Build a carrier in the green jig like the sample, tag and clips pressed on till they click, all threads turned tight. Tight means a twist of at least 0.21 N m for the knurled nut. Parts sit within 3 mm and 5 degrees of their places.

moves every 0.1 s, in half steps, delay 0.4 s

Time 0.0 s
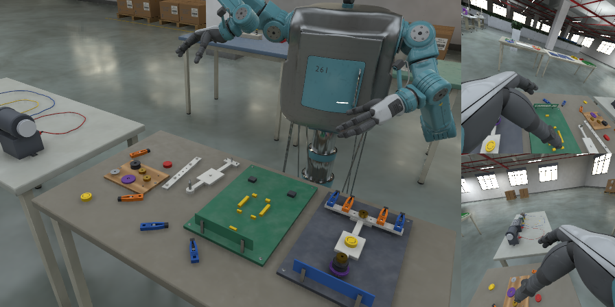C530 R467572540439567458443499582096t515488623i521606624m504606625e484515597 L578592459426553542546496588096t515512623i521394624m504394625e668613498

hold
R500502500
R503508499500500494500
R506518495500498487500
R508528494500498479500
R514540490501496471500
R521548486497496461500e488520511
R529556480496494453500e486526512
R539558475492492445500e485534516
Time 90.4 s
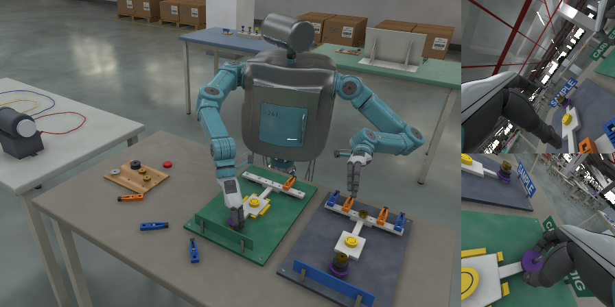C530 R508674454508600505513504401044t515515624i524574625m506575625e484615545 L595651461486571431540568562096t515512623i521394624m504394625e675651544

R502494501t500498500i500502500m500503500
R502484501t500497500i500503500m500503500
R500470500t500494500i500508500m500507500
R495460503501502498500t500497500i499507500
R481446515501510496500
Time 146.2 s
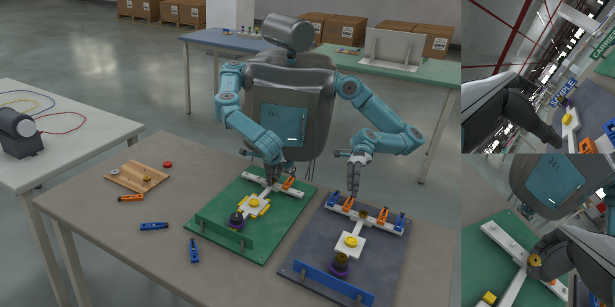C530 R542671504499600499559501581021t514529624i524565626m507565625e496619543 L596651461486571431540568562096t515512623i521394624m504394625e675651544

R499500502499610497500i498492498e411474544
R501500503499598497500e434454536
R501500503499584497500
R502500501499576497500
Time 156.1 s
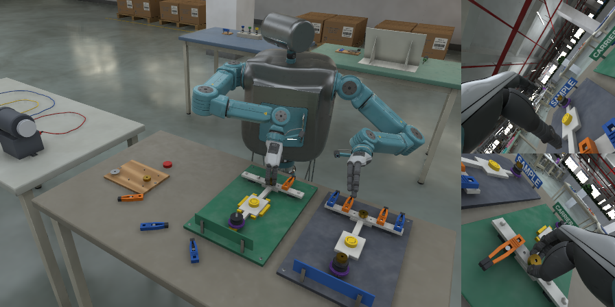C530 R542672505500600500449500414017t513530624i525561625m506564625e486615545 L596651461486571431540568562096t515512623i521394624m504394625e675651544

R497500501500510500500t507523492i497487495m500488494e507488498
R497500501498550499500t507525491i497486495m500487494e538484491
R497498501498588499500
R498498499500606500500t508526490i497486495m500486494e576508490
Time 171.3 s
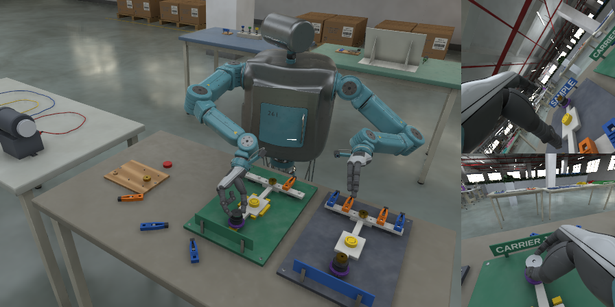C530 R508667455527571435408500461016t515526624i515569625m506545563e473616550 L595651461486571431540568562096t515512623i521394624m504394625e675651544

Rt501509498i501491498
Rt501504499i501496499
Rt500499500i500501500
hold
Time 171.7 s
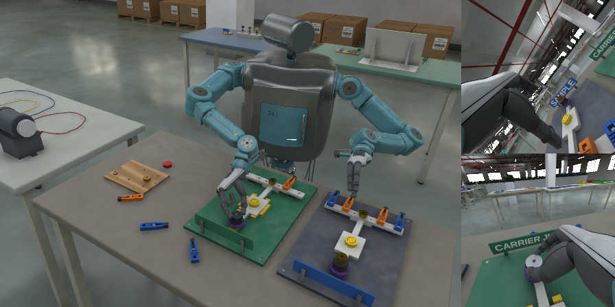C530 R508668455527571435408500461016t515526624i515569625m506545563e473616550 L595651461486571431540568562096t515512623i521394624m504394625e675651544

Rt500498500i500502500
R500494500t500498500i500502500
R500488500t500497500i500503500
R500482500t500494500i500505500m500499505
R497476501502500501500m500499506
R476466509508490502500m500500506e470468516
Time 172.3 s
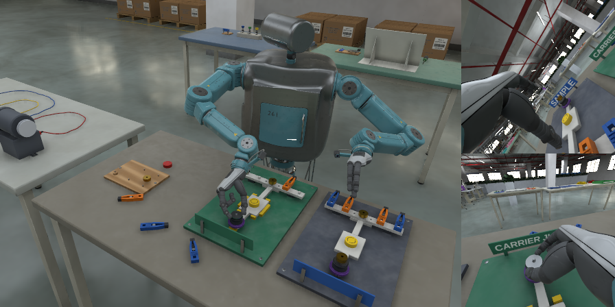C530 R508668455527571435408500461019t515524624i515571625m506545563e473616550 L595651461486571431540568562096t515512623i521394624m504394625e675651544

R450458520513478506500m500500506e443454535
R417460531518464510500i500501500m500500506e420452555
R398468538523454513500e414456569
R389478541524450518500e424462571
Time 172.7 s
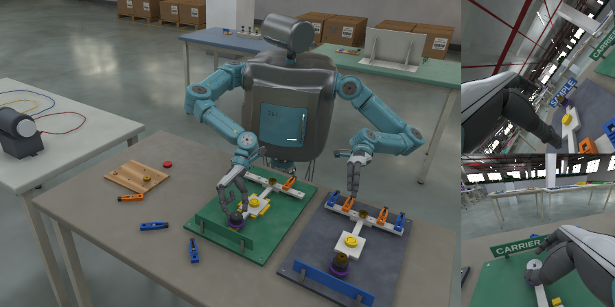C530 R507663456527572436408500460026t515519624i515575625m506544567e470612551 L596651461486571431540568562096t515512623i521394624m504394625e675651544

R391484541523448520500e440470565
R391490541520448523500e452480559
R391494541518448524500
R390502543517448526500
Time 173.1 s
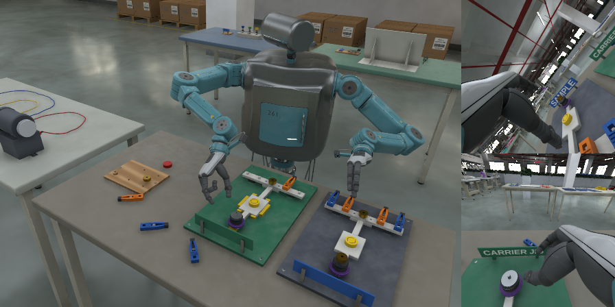C530 R489656463536582456422500437027t515518624i515576625m506544574e454603565 L595651461486571431540568562096t515512623i521394624m504394625e675651544

R392504544514448528500
R394510545511448531500
R396514545509448530500
R398522546506448529500
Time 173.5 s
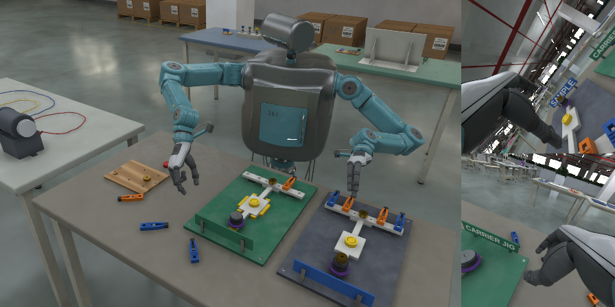C530 R466655473533592481451500413027t515518624i515577625m506544574e445601576 L595651461486571431540568562096t515512623i521394624m504394625e675651544

R403530543503450530500e492522512
R417542537501458525500e496522507
R439548527500468519500
R466550515500482513500
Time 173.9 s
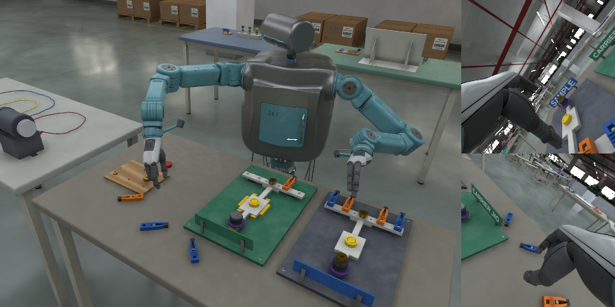C530 R442657483517599498486500401027t515518624i515577625m506544574e441607581 L595651461486571431540568562096t515512623i521394624m504394625e675651544

R488542505
R497526501
hold
hold
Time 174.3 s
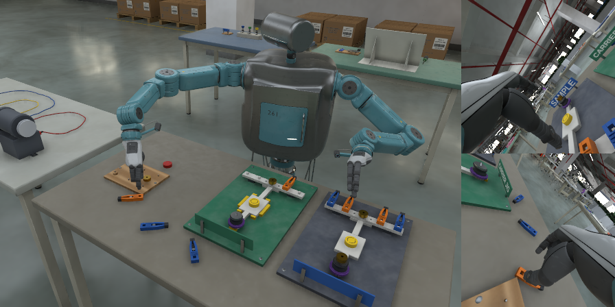C530 R426666490501600500513500401027t515518624i515577625m506544574e441612581 L595651461486571431540568562096t515512623i521394624m504394625e675651544

hold
hold
hold
R503500499
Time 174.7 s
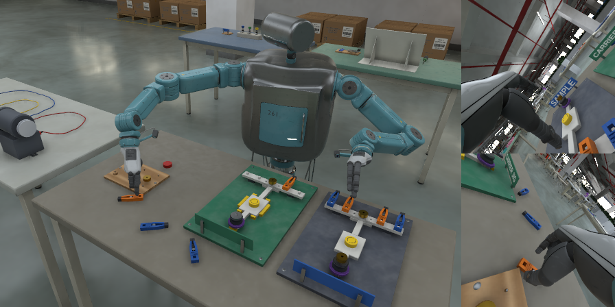C530 R425671490500600500515501401027t515518624i515577625m506544574e441614581 L595651461486571431540568562096t515512623i521394624m504394625e675651544

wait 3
R477504512518500502500
R457508524534500504500
R462518522530500505500
R476526516520500504500
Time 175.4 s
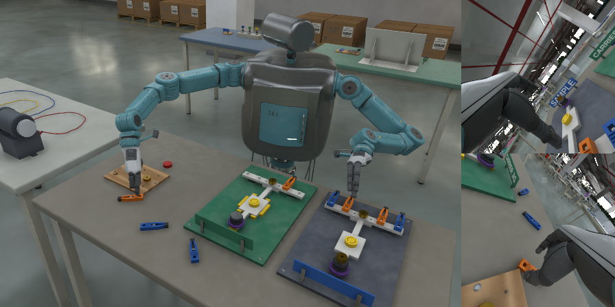C530 R425671490500600500515501401027t515518624i515577625m506544574e441614581 L595651461486571431540568562096t515512623i521394624m504394625e675651544

R487520508512500502500
hold
hold
hold
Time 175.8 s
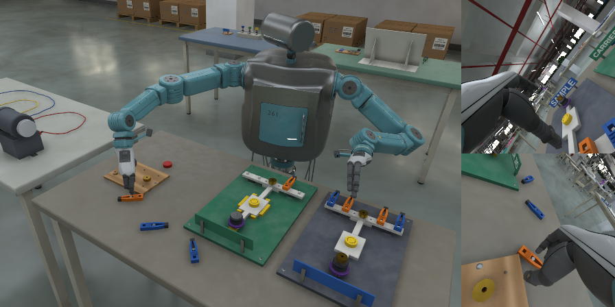C530 R419673495497598518514519403027t515518624i515577625m506544574e448615570 L596651461486571431540568562096t515512623i521394624m504394625e675651544

hold
hold
R500502500
hold
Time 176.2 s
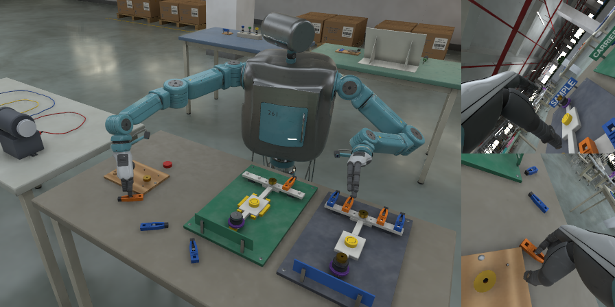C530 R418675495497597522514522404027t515518624i515577625m506544574e451616567 L595651461486571431540568562096t515512623i521394624m504394625e675651544

R500504500
R500504500
R500506500t500499500
hold
R499506497
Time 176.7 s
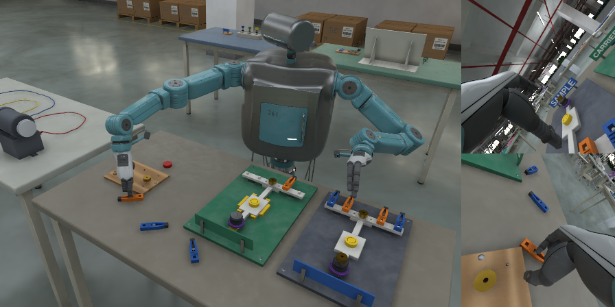C530 R418675495497598522514522404027t515518624i515576625m506544574e451616567 L595651461486571431540568562096t515512623i521394624m504394625e675651544

R496506492
R498506493i499502501
Ri499503501
Ri499505501
Ri499506501
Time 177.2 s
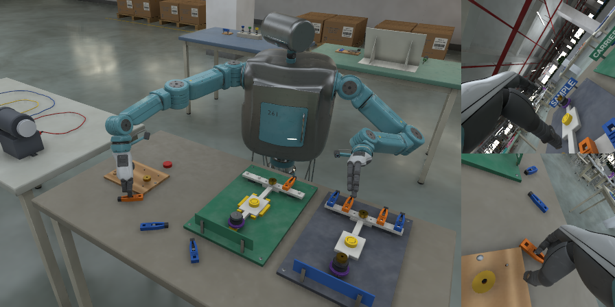C530 R417676495497598521514522403027t515517624i516575625m506544574e454617563 L596651461486571431540568562096t515512623i521394624m504394625e675651544

Ri499506501
R500502500i499507501
R498496499500500500500i499508500e494496505
R499490497e489494509
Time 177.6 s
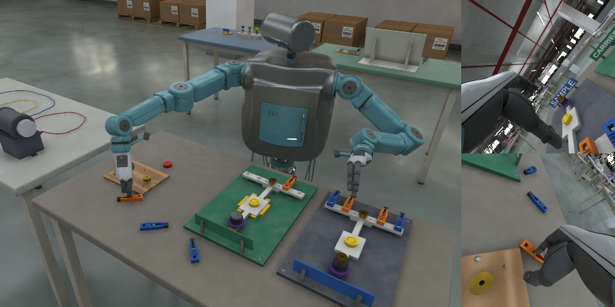C530 R417675494497598521514522403027t515517624i515573625m506544574e456617562 L596651461486571431540568562096t515512623i521394624m504394625e675651544

R500484500
R502478501i500498500
R508476507496500501500i501496500
R515476511491500501500
R516476515491498501500
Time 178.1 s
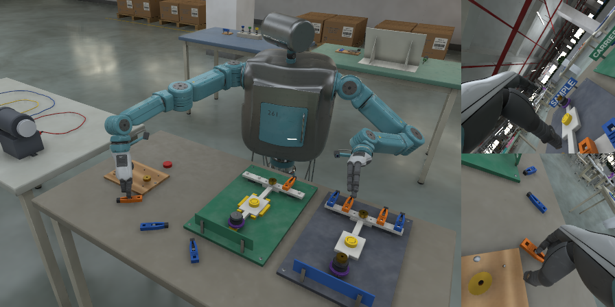C530 R417674494497598521514521403030t515517624i514580625m506544574e454616563 L595651461486571431540568562096t515512623i521394624m504394625e675651544

R517478514491498501500
R517478512491500501500
R521478515486500504500
R535476521477498507500
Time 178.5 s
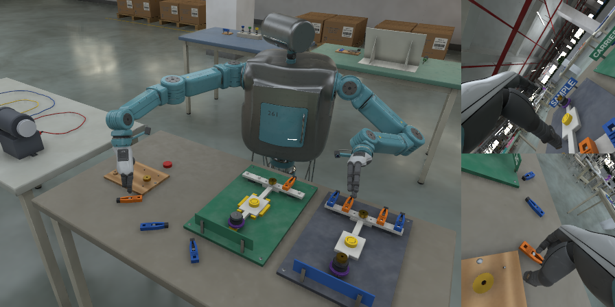C530 R419669496495598518514518403029t515517624i515577625m506544574e444612576 L595651461486571431540568561096t515512623i521394624m504394625e675651544

R549478530470498508500
R557478532467498506500
R559482531466498508500
R563486532464500510500
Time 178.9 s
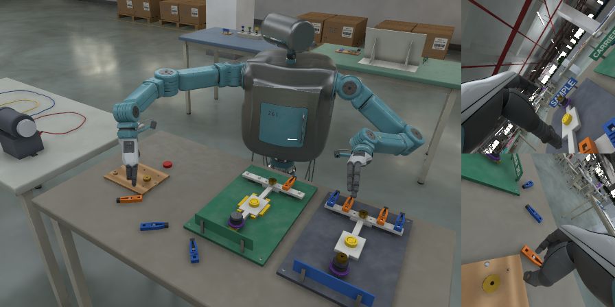C530 R423664498492599509514510402029t515517624i515577625m506544574e437609589 L595651461486571431540568562096t515512623i521394624m504394625e675651544

R567490535462502509500
R568492536462502509500
R567494533462502509500
R563496528462504509500
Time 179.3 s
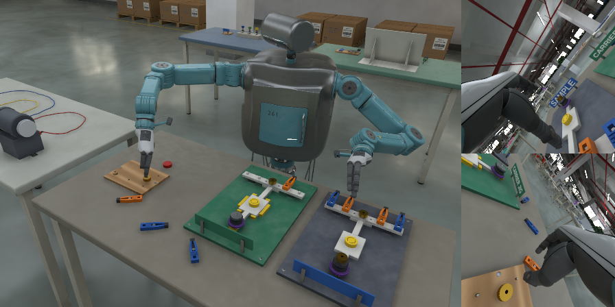C530 R434660504485598484515486402029t515517624i515577625m506544574e432610609 L595651461486571431540568562096t515512623i521394624m504394625e675651544

R559498525462506509500
R556498522462506507500e503526518
R549498517465506506500e502526507
R536500511474504504500e503522499
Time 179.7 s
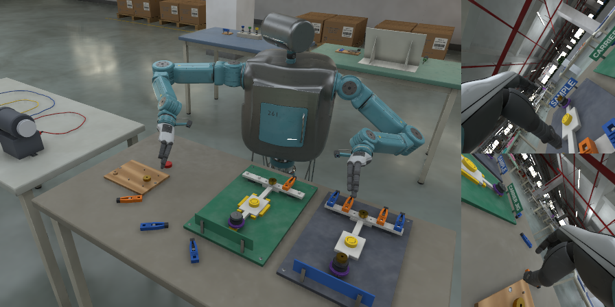C530 R448658510478588458515460410029t515517624i515577625m506544574e431614622 L595651461486571431540568562096t515512623i521394624m504394625e675651544

R518498503
hold
hold
R500500500
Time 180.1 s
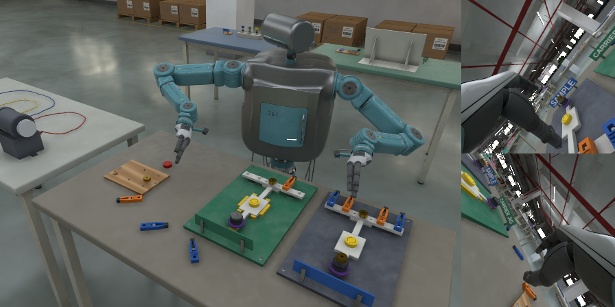C530 R459657514471573438514439422029t515517624i515577625m506544574e432619624 L595651461486571431540568562096t515512623i521394624m504394625e675651544

hold
Li501500500
Li502500500m501500500
Lm502500500
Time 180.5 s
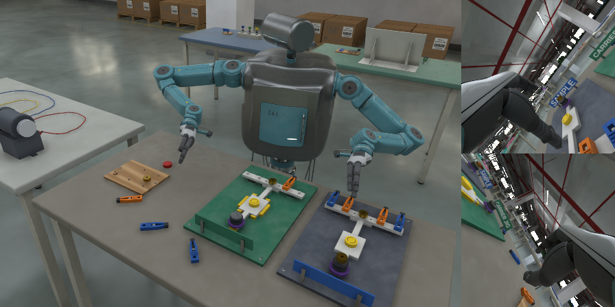C530 R460657514471571436514437424029t515517624i515577625m506544574e432620624 L595651461486571431540568562096t515512623i522395624m504394625e675651544

Li502500500
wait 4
B500500498
B502499491
B504498480
B507497468
B509496457
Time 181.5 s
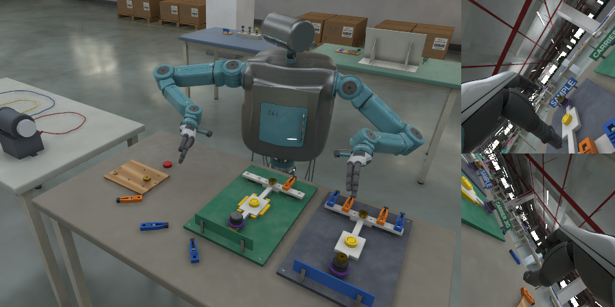C530 R460657515471571436514437424029t515517624i515577625m506544574e432619624 L595651461486571431540568561096t515512623i524395624m506394625e674651544

B510495448
B511494441
B513494435
B514493429
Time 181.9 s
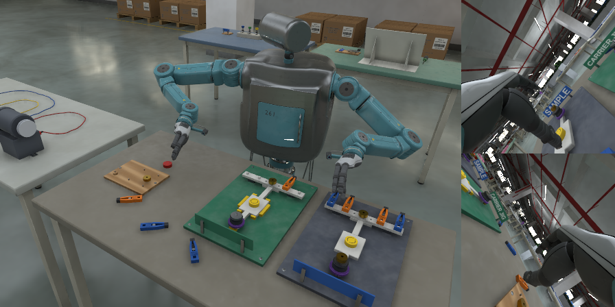C530 R449657523465571439507437423029t515517624i515577625m506544574e431619635 L578651457479571432545568558096t515512623i524395624m506394625e665651532

B514493426
B514492425
B515492425
B514493426
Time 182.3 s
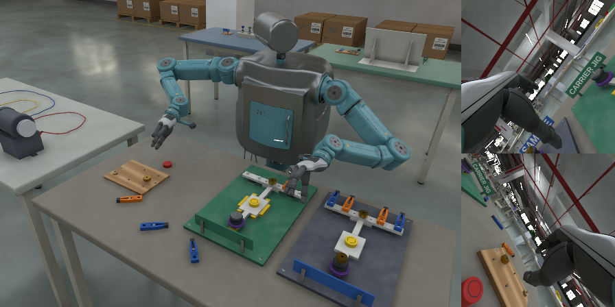C530 R427657545453571447491437423029t515517624i515577625m506544574e432619658 L541651455466571438556568547096t515512623i524395624m506394625e641651511

B513493430
B512494436
B511495442
B510495450
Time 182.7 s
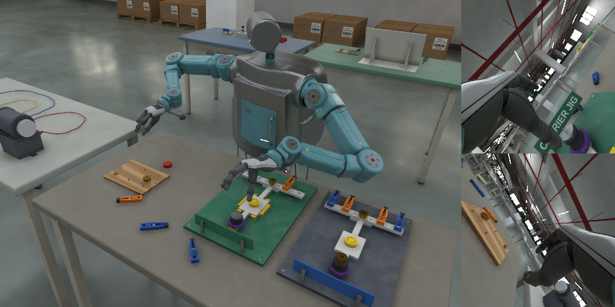C530 R408657576442571459473437427029t515517624i515577625m506544574e440619685 L498651461453571448566568533096t515512623i524395624m506394625e608651493

B508496460
B506497470
B504498481
B502499492
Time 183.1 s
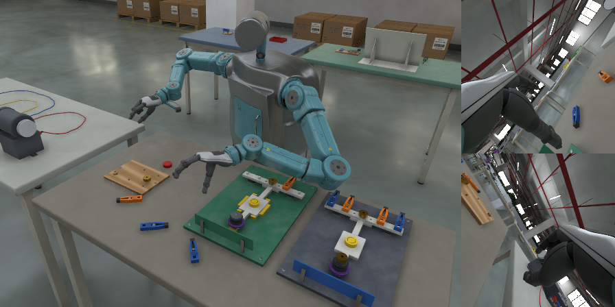C530 R399657602436571471461437433029t515517624i515577625m506544574e450619704 L466651473444571457570568521096t515512623i524395624m506394625e580651484

hold
hold
hold
hold
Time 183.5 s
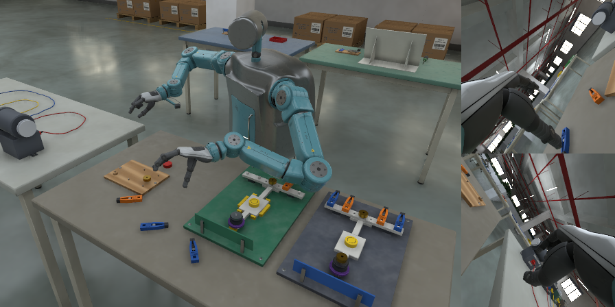C530 R397657612434571475456437436029t515517624i515577625m506544574e454619710 L456651479441571461572568516096t515512623i524395624m506394625e570651482

L482498517505500489500t500498501i500505501m500502500
L463498539513498477500t500493501i500511501m500508500
L444498560521498467500t500488501i500514501m500512500
L431502575526498458500t500487501i500512500m500512500
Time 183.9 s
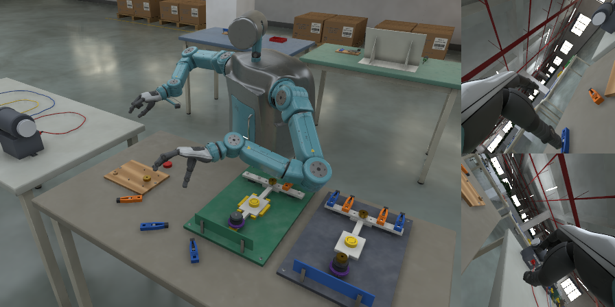C530 R397657612434571475456437436029t515517624i515577625m506544574e454619710 L456651479441571461571568516096t515512623i524395624m506394625e570651482

L426506584529498454500t500490501i500511500m500512500
L423512585531496455500i500511500m500512500
L426522582532494458500t500497498i500511500m500512500
L433532575531492461500t500493499i500511500m501512500
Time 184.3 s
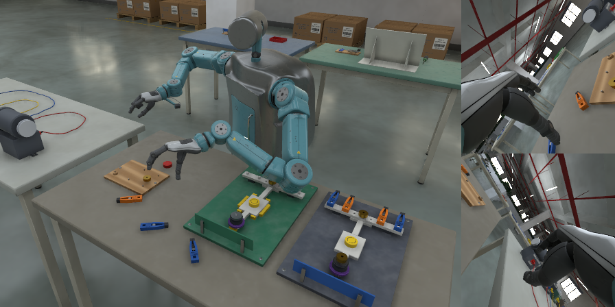C530 R397657612434571475456437436029t515517624i515577625m506544574e454620710 L446652491460587471584547525080t515502625i524409626m506405625e546653483

L449546557526494470500t500491500i500505500m501512500
L467554538517496480500t500489500i500505500m500505500
L485552516509496492500t500489500m500504500
L494542505503498499500t500499500i500501500m500501500
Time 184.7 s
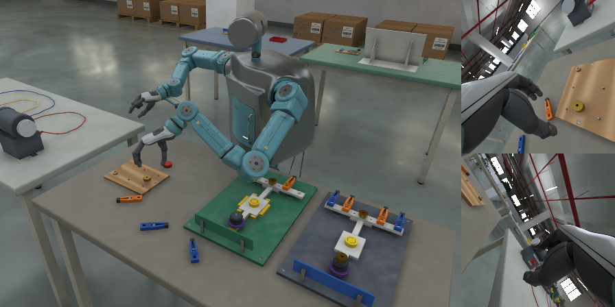C530 R397657612434571475456437436029t515517624i515577625m506544574e454620710 L431657509491599492593511536058t515494625i524422626m506419625e516649496

L500526500t500490498i499508498m500508498
Lt500499500i500501500m500501500
Lt500493499i500503499m500503499
Lt501480496i499507499m499507498
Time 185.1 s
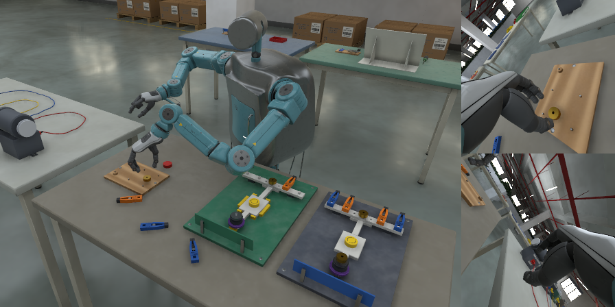C530 R397657612434571475456437436029t515517624i515577625m506544574e454620710 L427667515500600500592500539041t515483625i524427626m507426625e511651501

L500502500t500499500i500498500m500498500
L500512500m500496501
L502524501
L503532499m500498501e514510496
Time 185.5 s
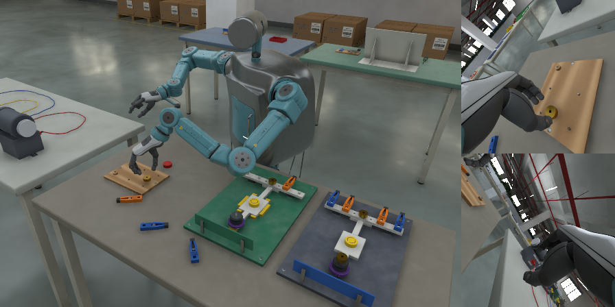C530 R397657612434571475456437436029t515517624i515577625m506544574e454619710 L427668515500600500592500539029t515475624i523431625m506431624e512652501

L500532500
L500528500
L500520500
L500510500
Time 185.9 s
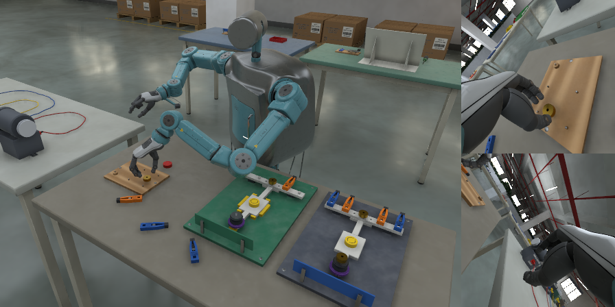C530 R397657612434571475456437436029t515517624i515577625m506544574e454619710 L427673514500600500592500538035t515478624i524428625m506427625e513653501

hold
hold
Lt500497500i500502500m500503500
Lt500495500i500504500m500505500
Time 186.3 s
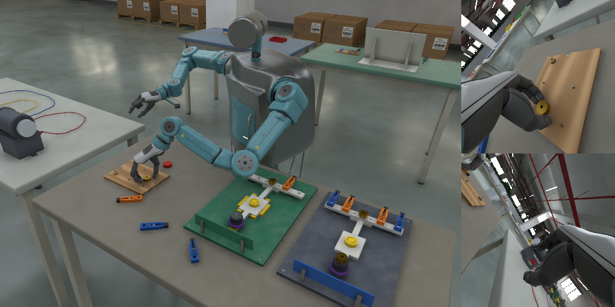C530 R397657612434571475456437436029t515517624i515577625m506544574e454619710 L427677514500600500592500539036t515479624i524428625m506428625e515655501

Lm500505500
Lt500496500i500504500m500505500
Lt500497500i500504500m500505500
Lt500497500m500505500
Lt500497500i500504500m500502500
Lt500501500i500504500m500500499
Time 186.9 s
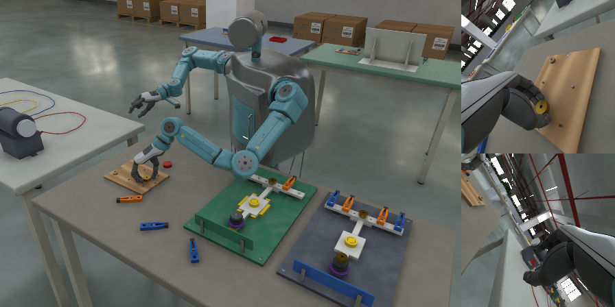C530 R397657612434571475456437436029t515517624i515577625m506544574e454619710 L427677515500600500592500539027t515474624i524431625m506432625e515655501

L500494500i500502500
L500488500t500494499m500504499
L500480500t501487497i499503499m500507498
L503470499502498501500t500490498i499502499m500506499
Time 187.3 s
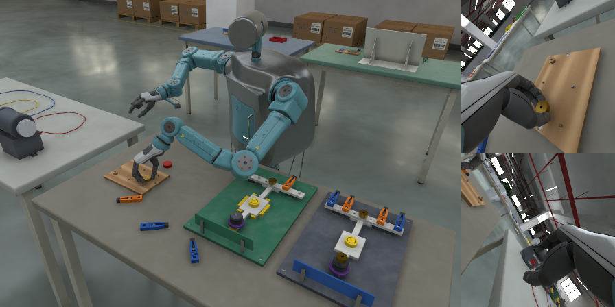C530 R397657612434571475456437436029t515517624i515577625m506544574e454619710 L427677515500600500592500539022t515473624i524435625m506435626e515655502

L511452491503490503500t500491498i499503499m500506498
L527438479506480506500t500490498i500504499m500507498
L555436458514460510500t500489497
L577444440519442514500t500487497i500505499m499508497
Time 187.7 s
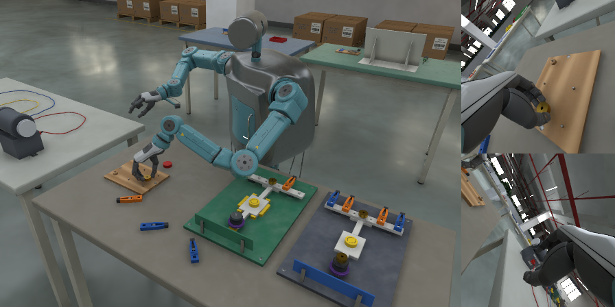C530 R397657612434571475456437436029t515517624i515577625m506544574e454619710 L428674515500600500592500539020t516472624i523436625m506436625e514653501

L590458432519434512500t500486496i499505498m499509496
L595468431520430510500t501485496i499506498m499510496
L595476431517428507500e558480447
L592482432516430503500e578422405
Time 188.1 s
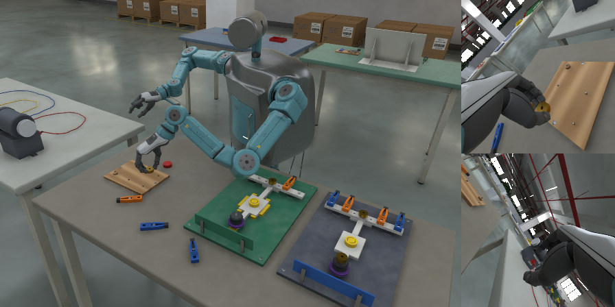C530 R397657612434571475456437436029t515517624i515577625m506544574e454619710 L436662509493600507582502558020t516471624i524437625m507436626e519653497

L593486428513430500500t500485496e589380396
L598490428512426495500e591374415
L600494428511424493500e581378441
L597496430509426490500e573388462
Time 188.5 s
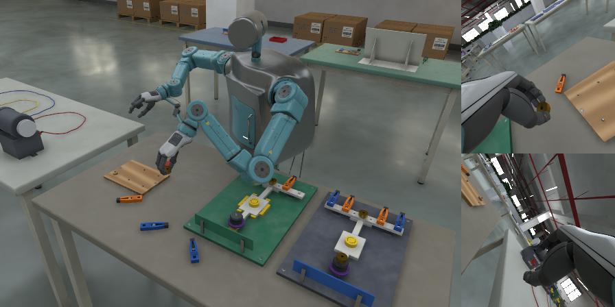C530 R397657612434571475456437436029t515517624i515577625m506544574e454620710 L455655494480597513543497590019t516471624i524437625m506437625e532648485

L595498429508426488500e562398477
L595500429507426485500e549410490
L591506430504426480500e537422497
L586508432503430476500e520428502
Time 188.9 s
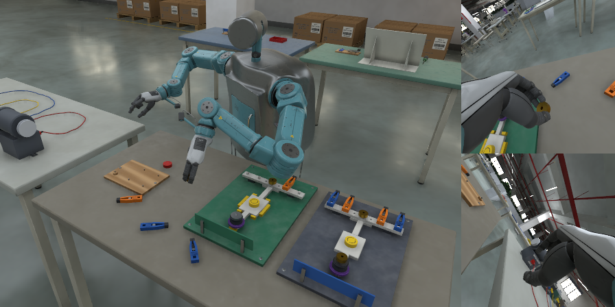C530 R397657612434571475456437436029t515517624i515577625m506544574e454619710 L475653479476597508491490599019t516471624i524437625m506437625e549623471

L577514440503438476500e510446503
L566520449501446477500e501462503
L544530467501464484500e493484502
L519534485500484492500
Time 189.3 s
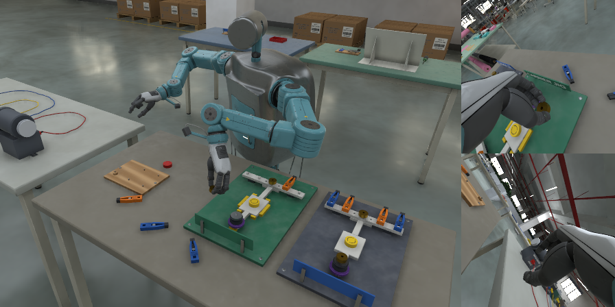C530 R397657612434571475456437436029t515517624i515577625m506544574e454619710 L495654464485599502440490579019t516471624i524437625m506437625e558605470

L506526495
L500512500
hold
hold
